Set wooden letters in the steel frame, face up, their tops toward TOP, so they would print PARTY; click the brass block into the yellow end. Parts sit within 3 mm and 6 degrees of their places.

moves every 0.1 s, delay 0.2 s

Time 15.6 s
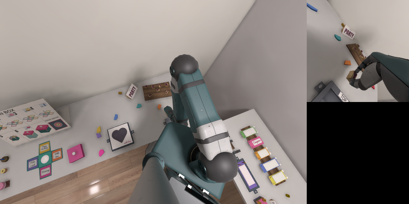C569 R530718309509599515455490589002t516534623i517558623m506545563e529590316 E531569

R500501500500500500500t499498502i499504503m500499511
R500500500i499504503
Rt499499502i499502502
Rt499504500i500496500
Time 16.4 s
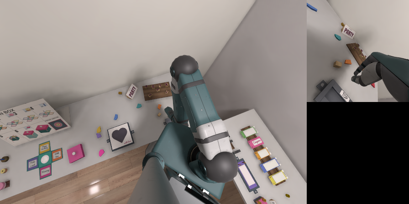C569 R530719309509599515455490589000t515539624i516555626m506544574e530590316 E531569

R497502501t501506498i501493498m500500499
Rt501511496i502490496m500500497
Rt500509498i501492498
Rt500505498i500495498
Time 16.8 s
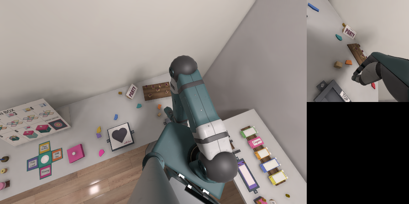C569 R529719309509598515453491588000t515542624i517552625m506544572e529591316 E531569

R498501501500499500500t500495500i499504500m500500501
R493504502499497499500t500484500i499516500m500500502
R487508503498494498500t500481500i499517500m500500503
R482511504498492497500t500486500i499514500
R479513505498491497500i499507500
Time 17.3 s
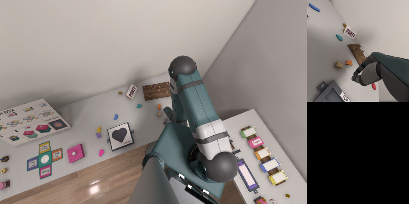C569 R527721309510598514451492587004t515534624i516560626m506544573e526591315 E531569

R478514506497491497500
R478514505497491497500
R483511504498493497500
R490507502499496499500
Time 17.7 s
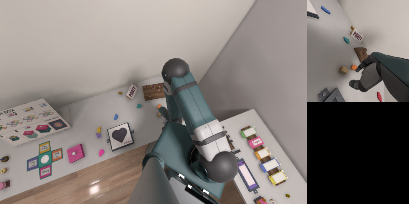C569 R519726312513598512440498580019t515523624i515570626m506544574e519592312 E531569

R495504501500498500500
R498502500500499500500
hold
hold
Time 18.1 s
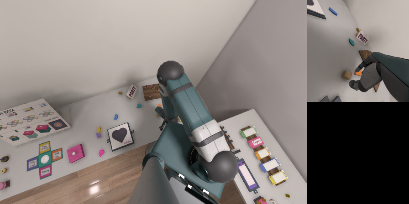C569 R515729313514598512436500576019t515523624i515570626m506544574e517593311 E531569

hold
R498503500
R496507500500499500500
R496513500
R496518500500499500500t500505500i500495500
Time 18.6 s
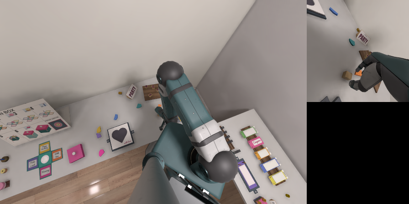C569 R514730313514598512435500576019t515523624i515570626m506544574e516594311 E531569

R498516500
R499510500i500495500
R500504500t500503500i500495500
Rt500503500i500495500
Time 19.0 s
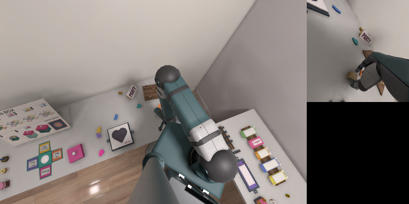C569 R513736313514598512434500575013t515527624i515567626m506544574e515600311 E531569

Ri501494500
Rt500501500i500496499
Rt500505499i501493498m500500498
Rt501510497i502490496m500500497
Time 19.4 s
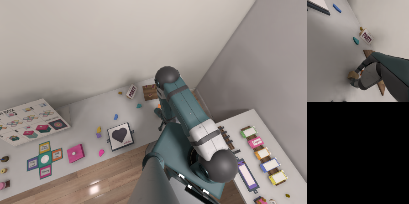C569 R513737313514598512434500575010t515528624i515563626m506544574e515600311 E531569

R500499500
R500494500t501512497i502490497m500500497
R500488500m500500497
R500480500499501500500m500500497
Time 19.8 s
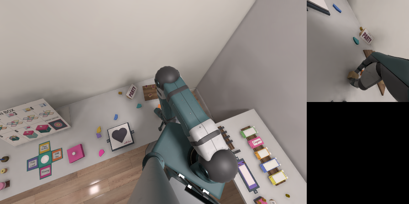C569 R513737313514598512434500575009t515529624i516562625m507544572e515599311 E531569

R500476500496504501500i501489497m500500497
R501482503489512503500
R502492505482521505500m500500497
R503498507476531506500
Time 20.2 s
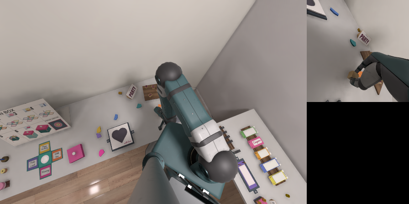C569 R513728313513599507438502578009t516530624i516562626m507544568e517589310 E531569

R503500507473538506500m500500497
R503501507472542504500
R504501506472543501500m500500497
R505502505473543498500
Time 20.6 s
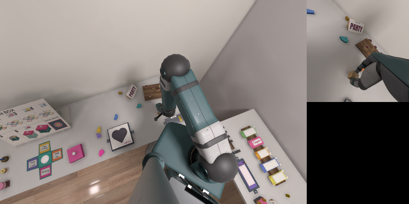C569 R513728313499595470477529593009t516530624i515562626m507544565e521581310 E531569

R505502504475543495500
R505502503477542491500
R504501501478541488500
R502501500479540485500
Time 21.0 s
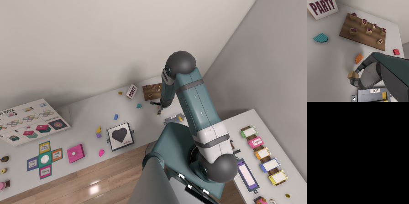C569 R514728315475580445534561572009t516530624i515562626m507544563e525581312 E531569

R501501500480539482500
R500500500481538478500
R500499500483536475500
R499499499484533472500
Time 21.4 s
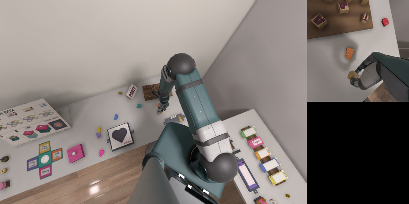C569 R515728315459570442576561520009t516530624i515562626m507544563e525588314 E531569

R499499499485530469500
R498499500487527468500
R498500501489522468500
R499504500492515475500
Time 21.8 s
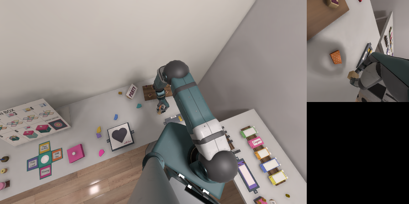C569 R515728316463575446592524469009t516530624i515562626m507544563e521601314 E531569

R500510500496509484500
R500516500498504493500
R500520500t500508498i501492498m500501500
R501515499500500500500t500503499i500497499m500501500
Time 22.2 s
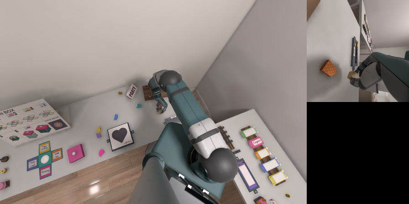C569 R514730316476580445586492450009t516530624i515562626m507544563e519614313 E531569

R501508500t500499500i500501500m500499500
R500502500t500497500i500503500m500499500
Rt500495500i500505500
R500499500t500491500i500510499m500500504
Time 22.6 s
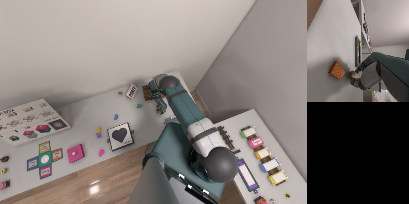C569 R515736316477580445586491450011t515528624i515564626m507544563e520619313 E531569

Rt500494500i500507499m500500507
Rt500497500i500504500m499501507
Rm499500506
R500499500m500500505
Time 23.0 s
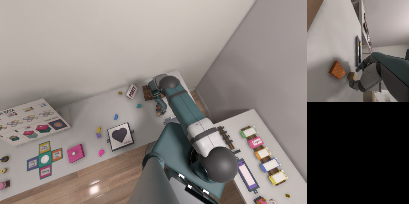C569 R514736316477580445586491450022t515521624i515572625m507544568e520619313 E531569

R500494500m500499504
R500488500m500500502
R501484499501499501500m500500501
R501483499503498504500
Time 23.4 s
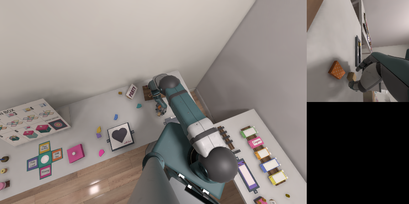C569 R514734316477580445586491450022t515521624i515572626m506543573e520616313 E531569

R501488497510495512500
R502495496517490520500
R504498494525484527500
R505499493531480529500
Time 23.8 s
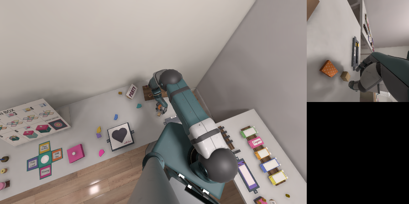C569 R515729315469582452589506455022t515521624i515572626m506543574e520600314 E531569

R504499493534477527500
R503500493536474523500
R502500493539473519500
R502500493541473515500
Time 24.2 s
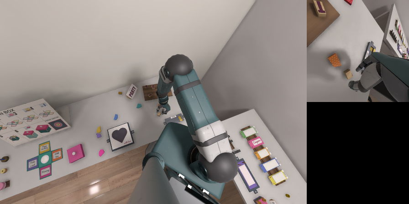C569 R516729314448581475585553496022t515521624i515572626m506543574e524582312 E531569

R503501493542473510500
R503501493543474506500
R502501493544475502500
R501502493544478499500
